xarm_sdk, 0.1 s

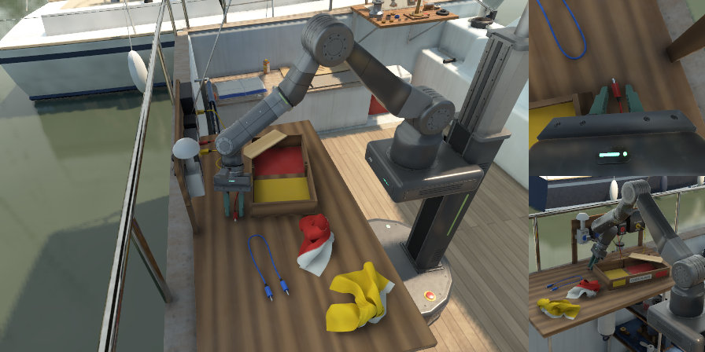R 691 95 20, 12 44 -89, 97 -25 0, 32. Base. Camera 674 789 765, -9 -74 -66, -98 17 -5
arm.set_servo_cartesian([690.5, 94.7, 19.8, -180.0, -26.9, 75.2])
arm.set_gripper_position(244)
base.move(0.0, 0.0, 0.0)

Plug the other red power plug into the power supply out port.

arm.set_servo_cartesian([690.6, 95.4, 15.9, -180.1, -26.9, 75.4])
base.move(0.2, 0.0, 0.0)
